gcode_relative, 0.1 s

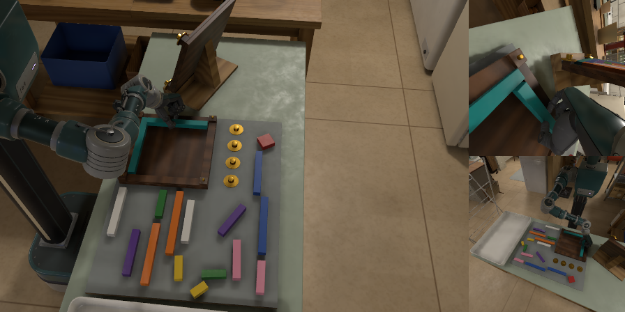R 453 137 44, 48 -24 -85, 3 97 -26, 9, tips 17 30 107, 18 63 108, 6 45 62, -10 43 56, -22 42 50. Base. Camera 740 -774 1144, -6 59 -81, 99 10 -1

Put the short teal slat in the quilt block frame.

G91 G1 X0.6 Y4.3 Z-1.2 A0.0 B0.0 C0.0 S0.0
